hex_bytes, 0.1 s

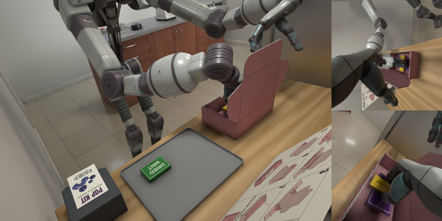R 219 445 648, 6 99 -9, 78 0 62, 39, tips 21 27 153, 30 86 154, 6 86 154. L 355 254 706, 2 78 -62, 100 -2 0, 119, tips 21 14 152, 30 -127 154, 6 -130 154. Base. Camera 1363, -7 54 84, 99 14 0

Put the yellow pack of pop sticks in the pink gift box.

800800800800800800CC57F275B82680B85A80D7F583380C800800800800800800005800800800800800800800800800800800800
